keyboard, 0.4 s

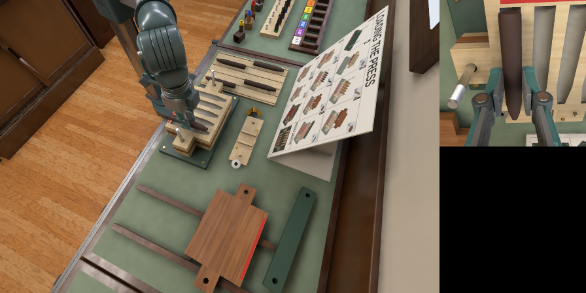R -111 464 319, 0 100 0, 39 0 92, 18. Base. Camera 580, -4 89 45, 100 4 0

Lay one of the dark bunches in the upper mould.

> f16 x2
